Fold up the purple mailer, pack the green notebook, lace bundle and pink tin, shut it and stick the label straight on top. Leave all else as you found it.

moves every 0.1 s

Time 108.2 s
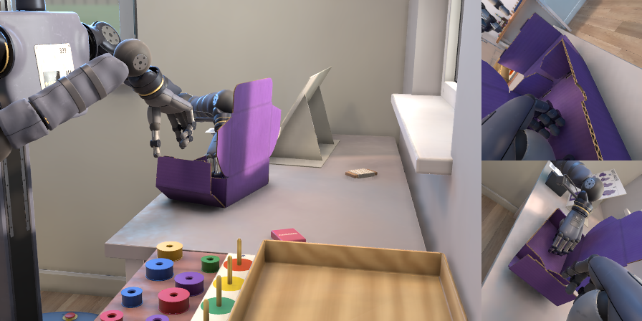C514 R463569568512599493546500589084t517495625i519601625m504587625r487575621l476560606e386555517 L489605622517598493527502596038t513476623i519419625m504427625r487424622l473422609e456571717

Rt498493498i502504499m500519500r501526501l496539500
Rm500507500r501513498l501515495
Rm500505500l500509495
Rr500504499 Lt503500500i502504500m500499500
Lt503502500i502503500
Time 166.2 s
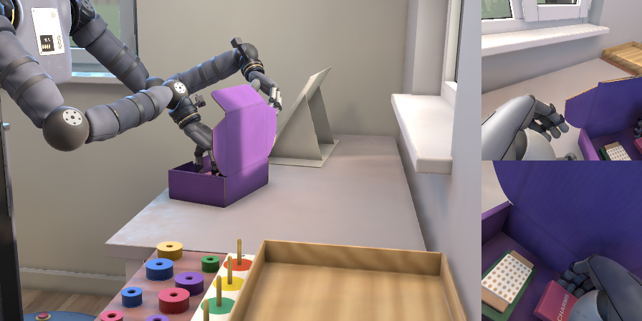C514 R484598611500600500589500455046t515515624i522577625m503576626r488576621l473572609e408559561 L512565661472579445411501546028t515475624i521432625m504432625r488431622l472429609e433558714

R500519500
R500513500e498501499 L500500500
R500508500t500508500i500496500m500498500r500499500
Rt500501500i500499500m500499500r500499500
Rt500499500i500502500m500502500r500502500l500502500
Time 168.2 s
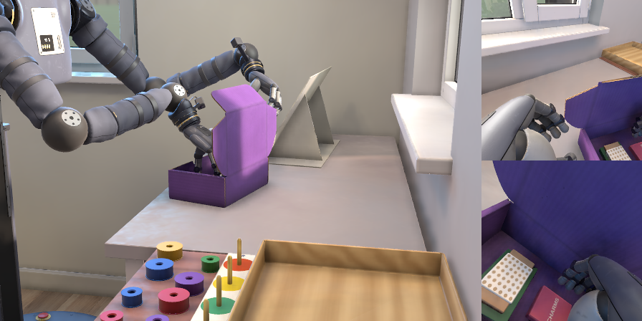C514 R484595611501600501589500455059t515509624i521584626m504583626r488584622l473586610e409558560 L512565661472579445411501546028t515475624i521432625m504432625r488431622l472429609e433558714

R484459483509500496500t500505500i500496500m500495500l500493499e489497470
R480465472514500493500t500504500i500495500m500494500r499495500l500497499e475500458
R480471463518500491500t500504500i500495500m500494500r499495500l500497500e462501452 L500498499
R481476458520500490500t500504500i500495500m500494500r500495500l500495500e451499449 L504494498498500501500
R482478455522500490500t500504500i500494500m500494500r500495500 L509490497496500502500
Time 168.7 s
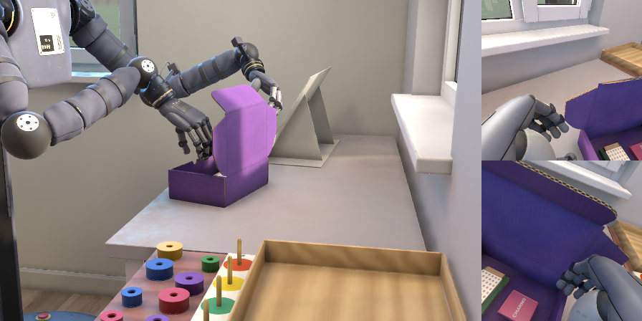C514 R474577596515595528589500454043t515516624i521576626m504574626r487576622l473578609e392558538 L513564660472578444411500546028t515475624i521432625m504432625r488431622l472429609e434557714

R484479454522500489500t500504500i500494500r500495500l500496500 L513487496495500503500
R486480455522500489500t500504500i500494500m500496500r500495500l500495500 L515486494494500503500
R496482459520500490500t500504500r500496500 L516489492495500503500
R509483463517500491500t500505500 L516493490497499502500
R524485466514500492500t500502500i500498500 L516496489498499501500
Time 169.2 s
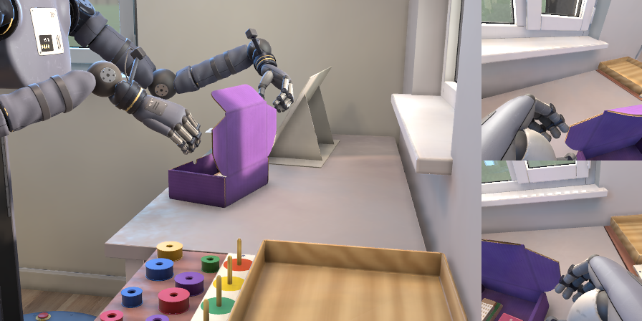C514 R471565574531573561589500455031t515522625i521569626m504568626r487569622l473571609e365549518 L521557656468571437411500546028t515475624i521432625m504432625r488431622l472429609e442551709

R532488471512500494500t500506499i500496499m500499499 L515498490498500501500
R523493484507500497500t500502500i501500500m500500499 L510499493
R508497495
Ri500502500
hold
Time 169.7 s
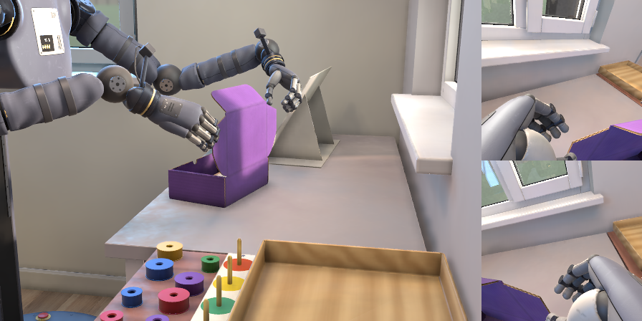C514 R481561566535564568589500455027t515525624i521568625m504568625r487569622l473571609e368547516 L525556653467569436411500546028t515475624i521432625m504432625r488431622l472429609e445548705

hold
hold
R500502501
L500499500
hold
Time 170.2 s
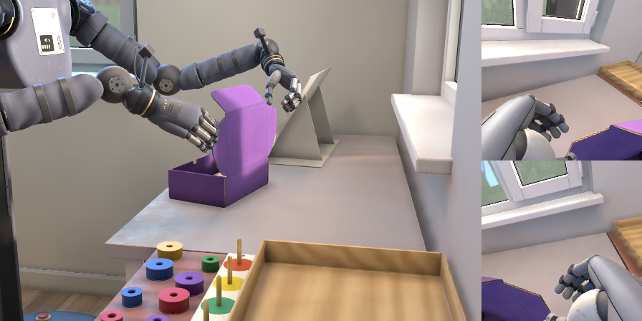C514 R480562566535564568589500455027t515525625i521568625m504568625r487569622l473571609e367547517 L525556653467569436411500546028t515475624i521432625m504432625r488431622l472429609e445548706

R500500500
hold
hold
R504501507t500503499r500498500l499498500e505502502 L497504495499500501500r500502500l500502500
R507501514t500508498i500497499m500499500r500497500l499497500 L495509490497500501500t500495500i500502500m500501500r500503500l500503500
R508502516501500499500t500502500i501500500m500501500l500497500 L495511488496500501500t500501500i500499500m499500500r500503500
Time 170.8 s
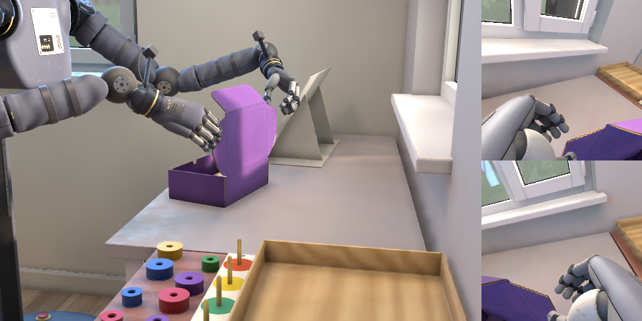C514 R482562570535564568589500455022t515530623i521567625m504568625r487567622l472569609e370548518 L524559650466567434411500546025t515473624i521432625m504432625r488433622l472431609e444549704

R508502516t500504499i500498500m500499500r500497500l500497500 L495511488497500502500t500496500i500502500m500502500r500503500l500503500
R508503516t500499501i500499501m500498501 L494510488497500502500t500499500i500502500m500503500
R507502514t500501501i500497501m500496501 L495509489497500502500t500497500i500504500m500504500l500502500
R504501509t500499500i500499500m499500500l500499500 L497505494t500500501i499500500m500501500r500501500
R501500503500501500500t500508498i500495499m500498499 L499502498t500493498i500503499m500501499
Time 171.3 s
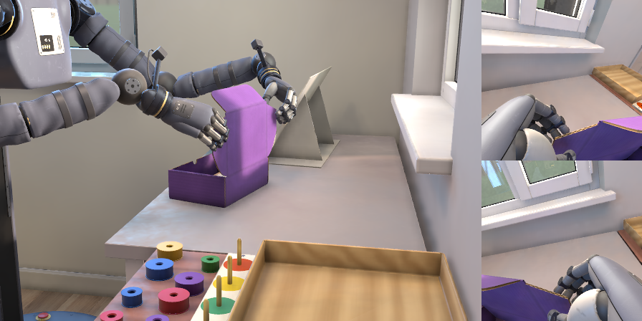C514 R486563577535563569589500454020t515530624i521564625m504566625r487564622l472566609e375553523 L522563645464563431411500546021t515471624i521435625m504435625r488436622l472434609e442553702

Rt499500500i500499500m500498500 Lt499500500i500501500m500501500
Rt500501501i500496500m500496500r500496500l500496500 Lt500495499i500503500m500502500r500504500l500504500
Rt500500501i500496500m500495500r500495500l500495500 Lt500501501i500500501l500503500
Rt500503501i500495500m500495500r500495500l500495500 Lt500498501i500503500m500504500r500505500l500505500
Rt500504500i500495500m500495500r500495500l500495500 Lt500499501i500504500m500504500r500505500l500505500
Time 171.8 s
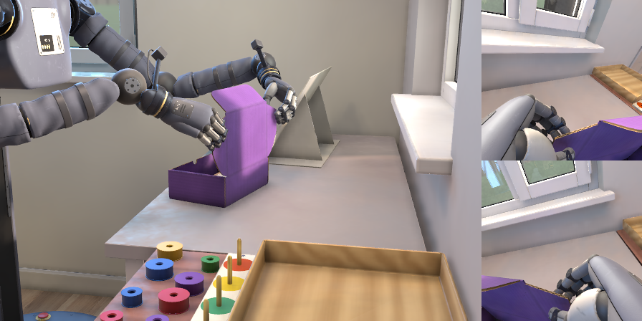C514 R486563577536563569589500454010t515534625i521559626m504559625r487559622l472561609e375553523 L522563645464563431411500546014t515467624i521438625m504439625r488441622l472439609e442553702

Rt500505500i500495500m500495500r500495500l500495500 Lt500497500i500505500m500504500r500505500l500505500
Rt500505500i500494500m500495500r500495500l500495500 Lt500496500i500504500m500504500r500506500l500505500
Rt500505500i500494500m500495500r500495500l500495500 Lt500495500i500505500m500504500r500506500l500505500
Rt500505500m500495500r500496500 Li500505500m500504500l500504500
Rt500505498i500497498m500499499r500495500l500495500 Li500505500m500504500r500501499
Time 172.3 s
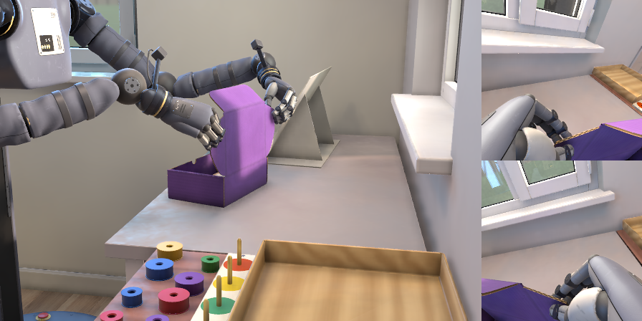C514 R486563576536563569589500454000t515538625i521553626m504553626r487553622l472553609e375553523 L522563645464563431411500546003t515463625i521445625m504445625r487447622l472446609e442553702

Rt501512495i499495497m500499498r500498499 Lt500501500i500505500m500505500
Rt502518492i499492496m500497497r501497499 Lt500497499i500501500m500499500r500502499l500502500
Rt502518493r501497499 Lt501490497i500503498m500500499r500501500
Ri499491497r501497499 Lt501484494i499506497m500501498r500501499
Rr501496498 Lt501482493i499508496m500503498r501503499
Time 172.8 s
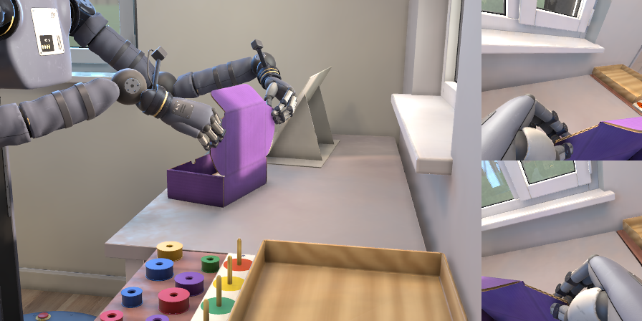C514 R486563577536563569589500454000t515540624i521553626m504553625r487552622l472550609e375553523 L522563645464563431411500546000t515460624i521447625m504446624r487447622l472448609e442553702

Lt501484494i499509496
Lt501485495r501504499
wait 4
R500499500
L499499501
R499498500
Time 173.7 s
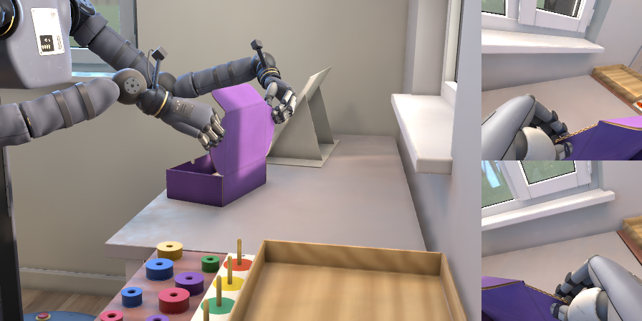C514 R486563577536563569589500454000t515540624i521553626m504553624r488551622l472550609e375553523 L521563645464563431411500546000t515460624i520447625m504446624r488448622l472448609e442553702

hold
L500499500
R500500499
R499500500500501500500t501517494m501498500r500498499 L499499500500498500500t501486494r500504498
R497500503500510500500 L496500501500490500500
R494500506500519500500 L492500503500481500500
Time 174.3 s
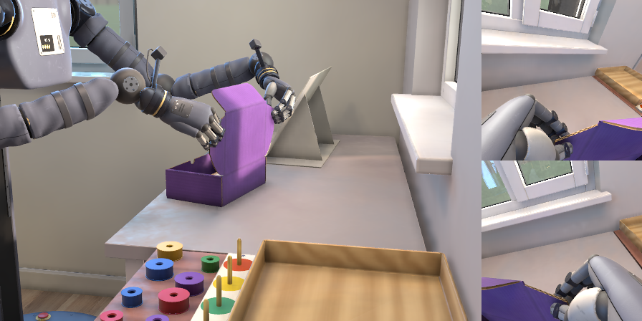C514 R486563577540563566586500449000t515540624i521553626m504553625r487552622l472550609e374556525 L521563645469564429408500540000t515460624i520447625m504446624r487448622l472448609e439556702

R492499508500524500500 L489499503500476500500
R492500508500525500500 L489500502500475500500
R493500508501525500500t502516494m500497498r501495498e504526539 L490500500499476500500
R494500508501525500500e508522541 L490501499499476500500
R495500510500524500500e511519542 L489501497500477500500t502486495i500508497r502506497e474516495
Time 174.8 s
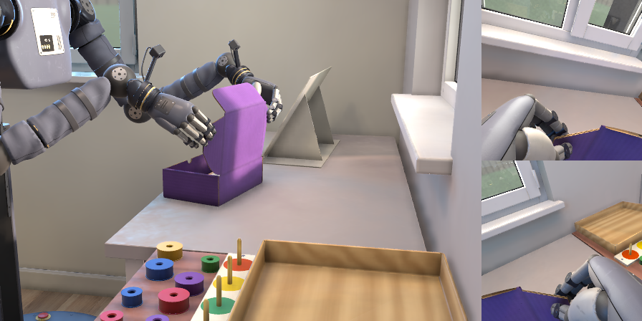C514 R483563579565563542555500416000t515540624i521553626m505554625r487555623l472550609e375570545 L517563647504563423400501495000t514460624i520447625m504446624r487446622l472448609e422570702

R495500513500522500500 L487501496500479501500e479511502
R496501515501521500500 L487501495500480501500e483508503
R496501515501520500500e517506533 L487502494500481501500e486507500
R498502516500516500500e519500521 L487502492500484500500e489506498
R500502516500512500500e517499518 L487502490500488500500r500504498e492504498
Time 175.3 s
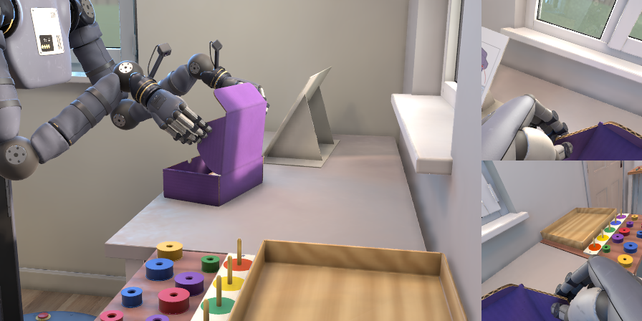C514 R480563585576563515520499402000t515541624i521553626m505554625r487553622l472550609e382574562 L511562645532563430409501459000t515460624i521446625m504446624r488448621l472448609e412574703

R500502517501509500500e513500521 L487503489499491501500e494503499
R500503518501507500500t502515494i500489495 L488503489499493501500i499511495r500501499e496502500
R502503517500505500500 L489504488500495501500e497501499
R503504515500504500500 L490504488500497500500i499511496m500502500r500498501e497501498
R503503514500503499500t499514494m500499500 L490504487499498500500e497502499
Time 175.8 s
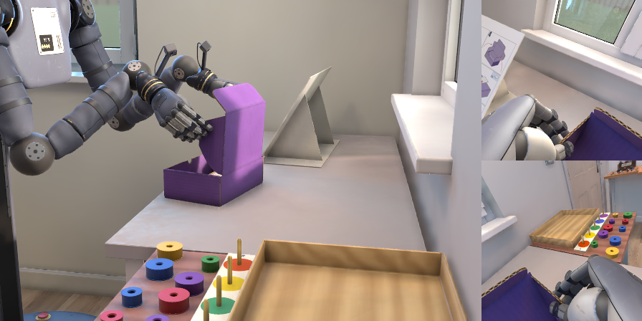C514 R480563592578562505506500400000t518541624i522557626m505553625r488549621l472550609e387575572 L506563641542562434415501447000t517459624i521443626m504447624r488450620l472448609e410575703

R502504514500501499500 L490506488499499500500t499488495e496502500
R497509514501499497500 L488511494498501500500
R490514513501498495500 L485516499496503499500t497488496
R487517513501497495500t497513495m500497499 L483519501495504498500e470508509
R488518512501496495500 L484520502495504498500e469507508
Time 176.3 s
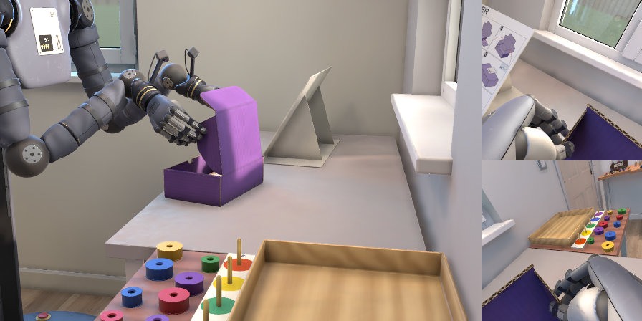C514 R476566596583556502503499400001t518541624i523560627m504555626r488548620l472550609e382577574 L499566642546556431416502445003t517460624i521440627m503445626r488448620l472448609e400578706

R490518510501498495500 L488521501495504499500
R492519509501501496500 L491521501496504500500
R493519509501502496500 L492520501496503499500t497488495m501505497
R493517508501503496500 L491519502496503499500
R493515506500505497500 L493517502496503500500
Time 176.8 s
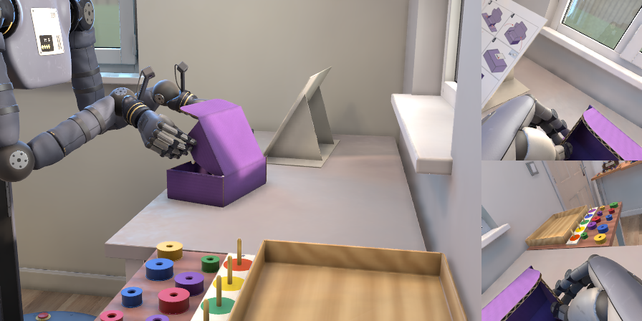C514 R470574599588547498498500400001t516541624i523560627m504556626r488548620l472550609e374579575 L493574645547548426415501447003t514460624i521439627m504444626r488448620l472448609e387579711

R495513504500509498500i497483494m500495497 L496515502497503500500
R496513503500511498500 L497515502498502499500t501488496i499516494
R496512503500510498500i497482493m500496498 L497514503498502499500
R497508502500506499500 L498510501i499516494m500506498
L500505499500501501500
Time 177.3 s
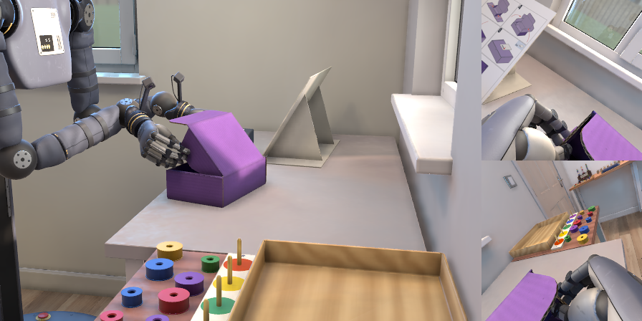C514 R467579600588543482480500402000t515541624i520556626m504554625r488548620l472550609e373580582 L492579647547543423414501448002t513461624i521442626m504445625r488448620l472448609e382579713

hold
Lt503487496i499516494
R501502501t501512496i500487495m500497499 Lt502490497i499512496m501503498
Rt501511496m500498499r500501500 Lt500496499i500504499m500501500
Rt501510497i500488496 Lt499500500i500499500m500499500r500499500l500499500
Rt500509497 Lt499502500i500498500m500498500r500497500l500497500
Ri499489496 Lt499503500i499497500m500496500r500496500l500496500
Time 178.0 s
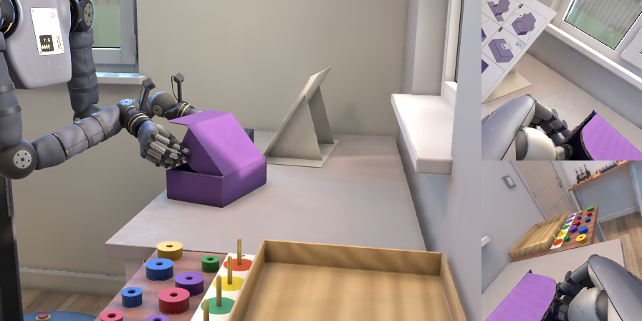C514 R467579599588543482480500402000t515540624i522556626m504554625r488549620l472550609e373580583 L492579647547543423414500448005t514463624i522440627m504444625r488447620l472447609e382579713

Rm500499500r500501501 Lt500504500i499497500m500495500r500495500l500495500
Rt500509497 Lt501507500i499494499m500493500r500491501l500489500
Rt500508497 L500501500i500496498r500491501l500491500
Ri499488495 Lt501504500l500492500
Rr500499500
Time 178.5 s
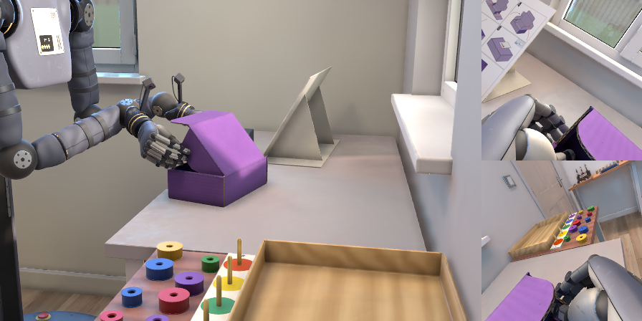C514 R467579600588544482480500402000t515540624i522555626m504554626r488550621l472550609e373580583 L492580647546543423414500449020t514470624i521433625m504436625r488436621l472435609e382579714

L499500501t501503500i500498499m500497500r500497500l500496500
L491500504500502500500i500499499l500497500
L483499508501504500500t500504500i500497499m500496500r500496500l500496500
L483498513503507501500t500503500i500499500e499487538
L487496516505512503500t500504500i500497500m500496500r500496500l500496500
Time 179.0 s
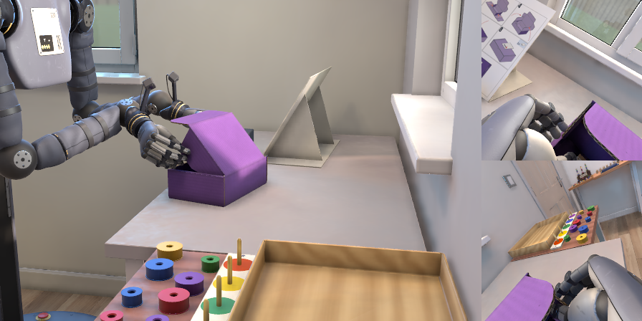C514 R467580600588544482481500402000t515539624i522554626m504554625r488549621l472550609e373580583 L486579650541545421411501454028t515474624i521430624m504432625r488432621l473430609e380576723

Ri498491496 L496492518510518504500i500498501
L504487518514522505500t500504500i500497501m500496500r500496500l500496500
L509482519517525506500t500505500i500497501m500496500r500496500l500496500
L512479519520527506500r500496500l500496500
L513477515521527505500t500506500i500496500m500495500r500495500l500495500
